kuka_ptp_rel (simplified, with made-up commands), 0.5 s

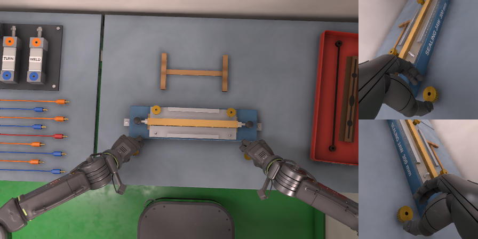R joints 113 68 -124 132 69 -42 32, 431 -179 47, 0 0 -100, 76 65 0, 38, tips 13 14 105, 20 65 105, 6 65 105, -8 34 55, -18 33 50. L joints 114 68 -125 131 70 -41 31, 432 183 47, 0 0 -100, -77 64 0, 38, tips 13 -14 105, 20 -64 106, 6 -65 105, -8 -34 55, -18 -33 50. Torso joints 599. Base. Camera 404 35 1240, 11 1 -99, 3 -100 0

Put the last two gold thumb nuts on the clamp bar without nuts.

R: PTP_REL {A1 -3.48, A2 -0.42, A3 -0.91, A4 -0.45, A5 -5.21, A6 2.04, A7 2.42}
R: GRIP(38.4)
L: PTP_REL {A1 -6.53, A2 0.07, A3 2.57, A4 -0.36, A5 -6.07, A6 0.57, A7 2.16}
L: GRIP(38.3)
